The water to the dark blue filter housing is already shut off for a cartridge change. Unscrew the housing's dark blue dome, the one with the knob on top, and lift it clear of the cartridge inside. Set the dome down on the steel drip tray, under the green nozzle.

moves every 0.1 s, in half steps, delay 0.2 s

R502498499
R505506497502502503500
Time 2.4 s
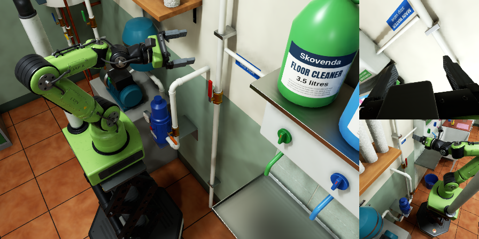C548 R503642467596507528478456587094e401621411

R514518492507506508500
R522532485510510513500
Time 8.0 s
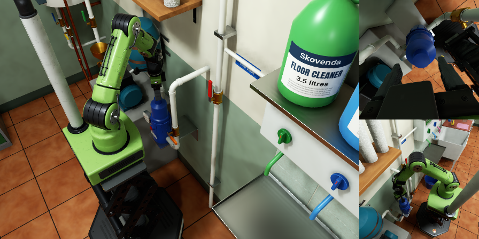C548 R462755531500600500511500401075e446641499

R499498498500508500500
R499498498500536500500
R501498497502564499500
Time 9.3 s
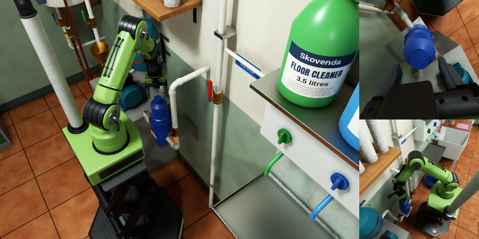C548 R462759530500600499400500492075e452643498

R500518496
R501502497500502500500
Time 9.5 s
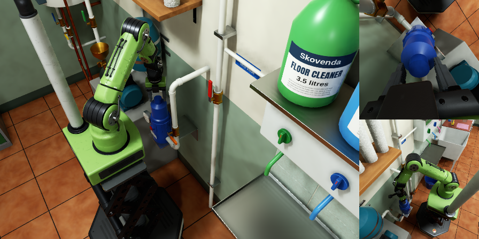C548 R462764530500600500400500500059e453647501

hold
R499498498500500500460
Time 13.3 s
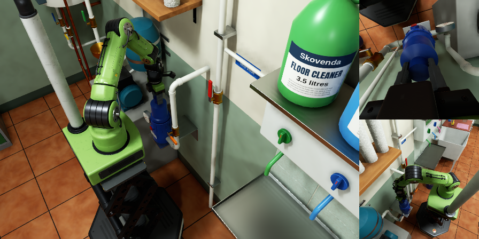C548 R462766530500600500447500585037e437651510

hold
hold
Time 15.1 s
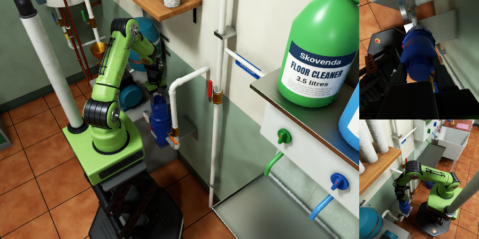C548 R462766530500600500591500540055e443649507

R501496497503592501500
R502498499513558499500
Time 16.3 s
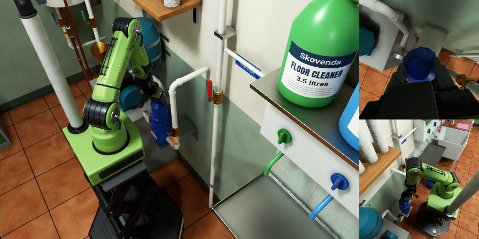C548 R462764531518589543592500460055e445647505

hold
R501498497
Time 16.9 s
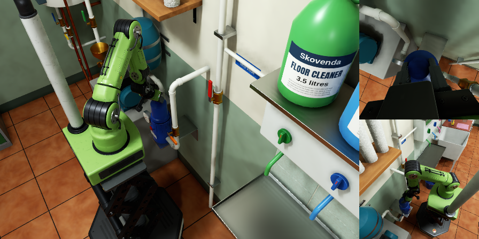C548 R462764531523583550591500458039e445650507

R499496498500500500490
R499492498
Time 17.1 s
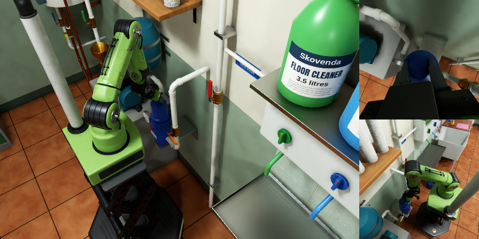C548 R462764531524583551591500458039e445651507

R501488497
hold
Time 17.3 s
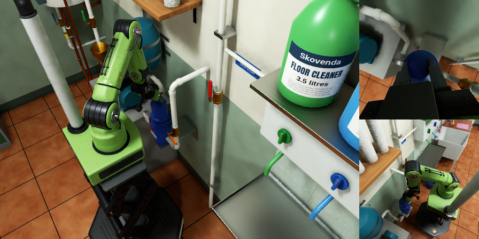C548 R462764531524583550591500458039e445650507

hold
hold
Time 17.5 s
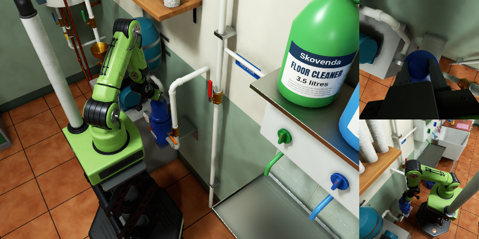C548 R462763531524583550591500458039e445650507

R499474498
R499448498
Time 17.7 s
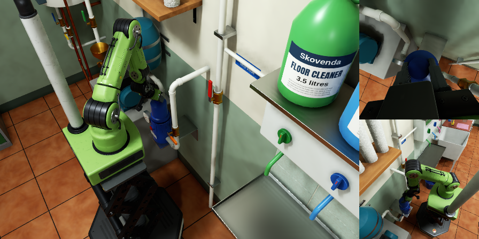C548 R462763531524583550591500458039e445649506

R498424497
R500408496
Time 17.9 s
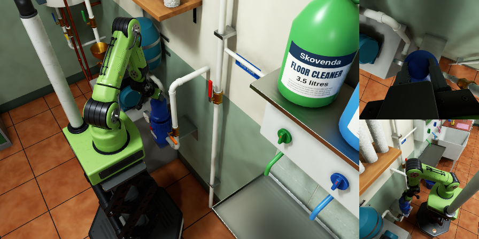C548 R462759531524583550591500458039e444647505

R502398499
R502394503
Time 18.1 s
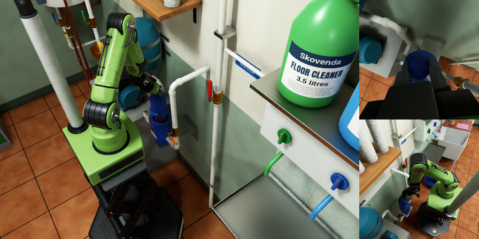C548 R462751531523583550591500458039e442640500

R508394514502502499500
R513394523502506499500
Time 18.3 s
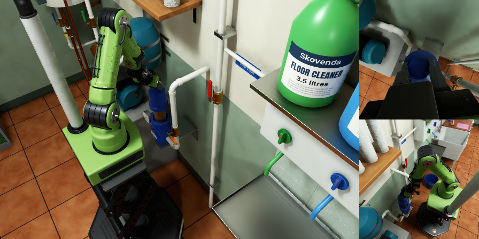C548 R462740531523583550591500458039e438630490

R515394526501508502500
R514394520500508500500
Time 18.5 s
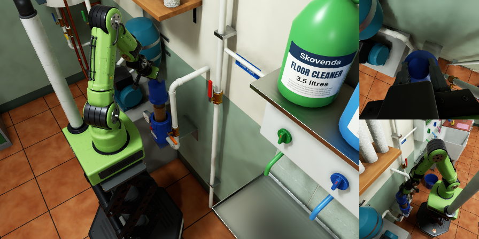C548 R463728533524583550590500457039e434623480

R505396501502508499500
R496398481502510499500
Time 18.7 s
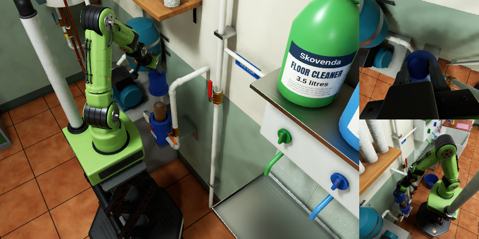C548 R465720536525583549589500455039e431618472

R490404455502512499500
R485414437502512499500
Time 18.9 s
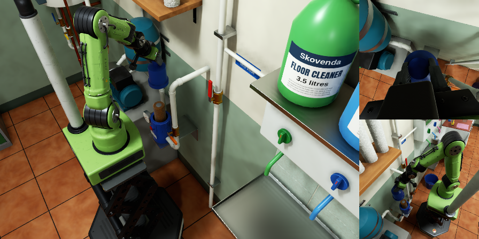C548 R465706536527583548587500451039e429615464

R481426423500512500500
R483434418500512500500
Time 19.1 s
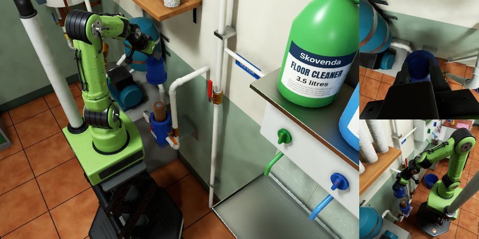C548 R464698532529583548586500448039e425613454

R489440412500512500500e485508393
R495444406500512500500
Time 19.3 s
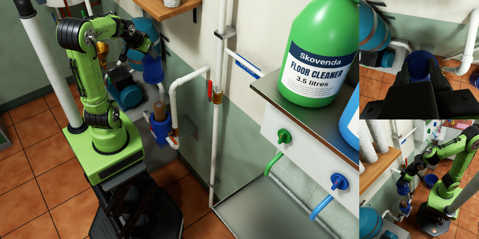C548 R462690524531583546583500444039e423612442

R506454402500514500500
R516464399500516500500
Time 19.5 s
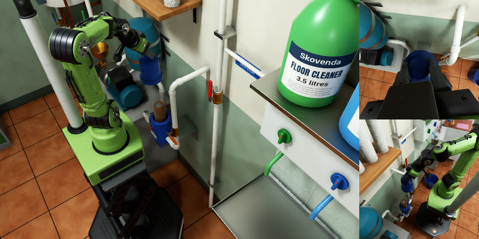C548 R461682512533583545580500440039e421613430

R529476401500516500500
R542490400499518498500
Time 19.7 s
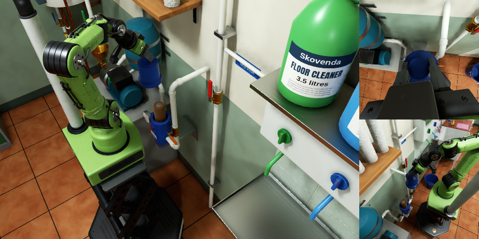C548 R462677501536583543576501436039e419615419

R554506405497516499500e484524452
R560516411499516498500
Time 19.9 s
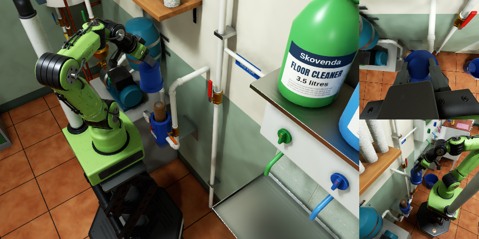C548 R464675493537583542574501432039e416619410

R564526415500516500500
R565532417500516500500
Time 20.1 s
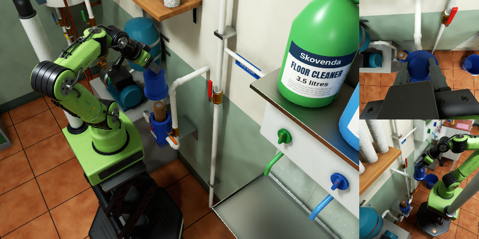C548 R471676480540583538568501427039e414622405

R566536421497514499500
R567540423497514499500e513504490
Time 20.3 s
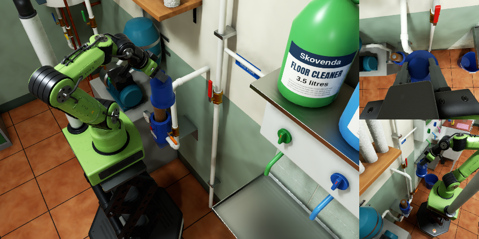C548 R478679471542583536564501423039e412624401

R567544423499516498500e522504490
R568546425499516498500e527502491
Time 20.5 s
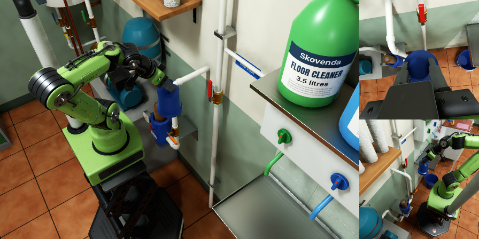C548 R485683463544583534560501420039e412624400

R567546427499514498500
R565548428499514498500
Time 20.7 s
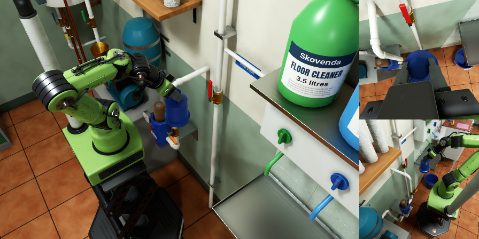C548 R492689454546583531555501417039e415625399

R563548432499514498500
R558544437497514499500
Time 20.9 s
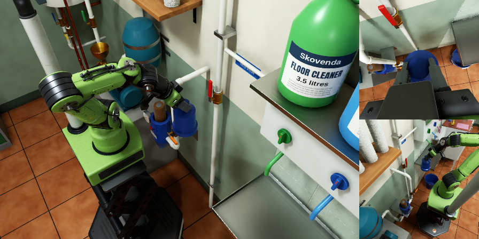C548 R499694447548583529551501414039e419625398

R550538446497512499500e545520479
R541530458499508498500e538522478
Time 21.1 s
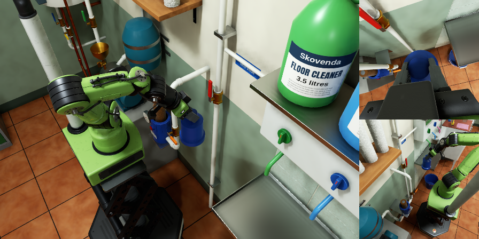C548 R506700439549583527546501411039e424626396

R523516475499506498500e521512488
Re506502499
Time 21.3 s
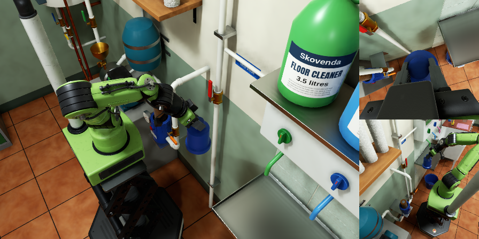C548 R511704434550583525543501410039e429629394

hold
R498496501
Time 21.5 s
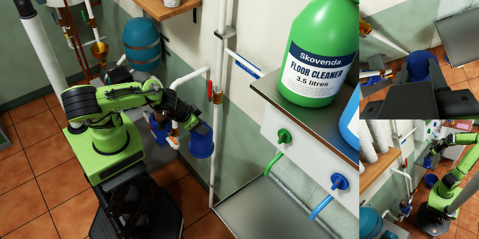C548 R513706432550583524541501409039e432630392

R500498500
hold
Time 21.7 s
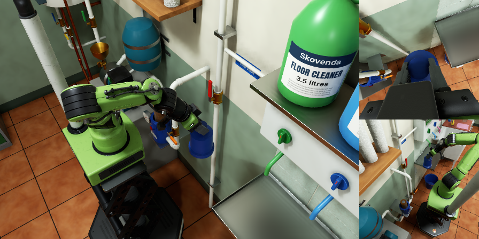C548 R513706432550583523541500409039e432630392

R508504491
R521516476500504500500
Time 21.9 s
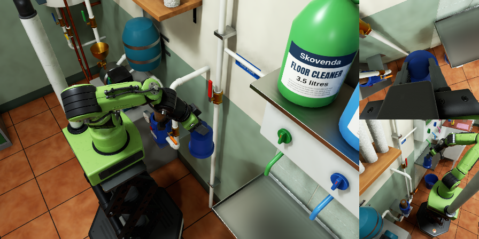C548 R513706432551583523541500409039e432630392

R537532460500508500500
R551544448499512498500
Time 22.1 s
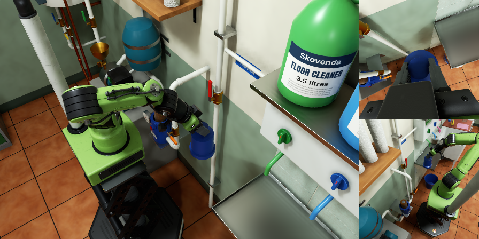C548 R513706431551583523541500409039e433631391

R558552440499514498500
R558554440500514500500
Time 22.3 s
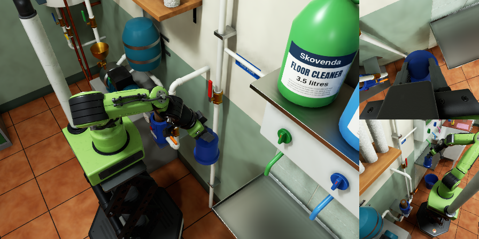C548 R517710427551583522539500408039e436634389

R557554438500512500500
R556554441499512498500
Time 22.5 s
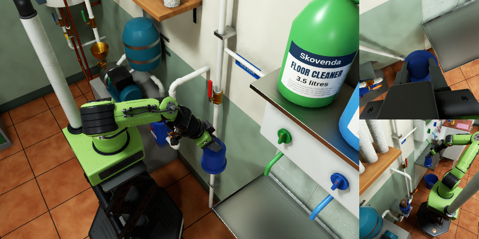C548 R526718419552583518533500406039e442639386

R556554441499514498500
R556554441500514500500
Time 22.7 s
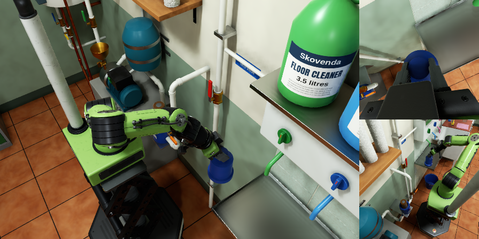C548 R532724412553583516529501404039e448645383

R557554442499512498500
R560556443499512498500
